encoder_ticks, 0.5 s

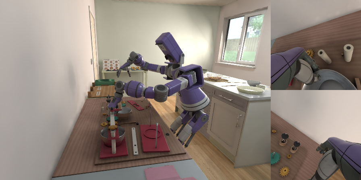R joints 119 55 -64 110 71 -93 50, 533 -217 273, 0 0 -100, 100 0 0, 96, tips 15 -12 123, 21 106 124, 4 106 125, -13 107 122. L joints 101 31 -68 70 54 -89 64, 639 197 63, -25 -14 -96, -83 -48 28, 0, tips 15 -40 124, 24 -51 126, 6 -52 124, -10 -40 65. Torso joints 417. Base. Camera 668 1226 542, -16 -95 -28, -99 17 0
3406,2679,1319,3301,2856,993,2613,96,15,-12,123,21,106,124,4,106,125,-13,107,122,3197,2399,1276,2839,2658,1041,2776,0,15,-40,124,24,-51,126,6,-52,124,-10,-40,65,417,0,0,2048

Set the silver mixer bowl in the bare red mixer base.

3406,2679,1319,3301,2856,994,2613,96,15,-12,123,21,106,124,4,106,125,-13,107,122,3219,2400,1288,2846,2667,1010,2770,0,19,-69,110,19,-34,118,4,-39,117,-10,-40,59,417,0,0,2048
